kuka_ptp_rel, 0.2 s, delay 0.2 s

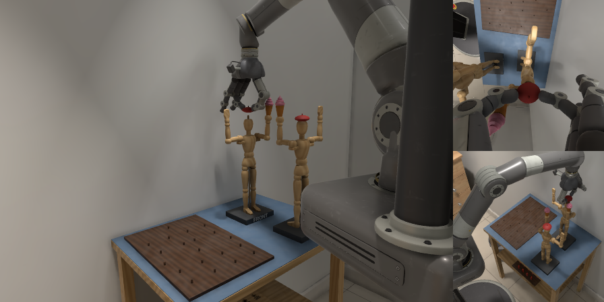R joints 6 31 9 70 -31 91 -45, 699 0 395, 4 2 -100, 94 35 5, 35, tips 0 -30 158, 30 100 174, 0 28 159, -30 110 169. Torso joints 792. Camera -278 472 454, 91 -36 -19, -37 -93 -3

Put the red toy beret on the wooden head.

PTP_REL {A1 0.02, A2 0.06, A3 0.00, A4 -0.04, A5 0.01, A6 -0.02, A7 -0.01}
GRIP(20.7)
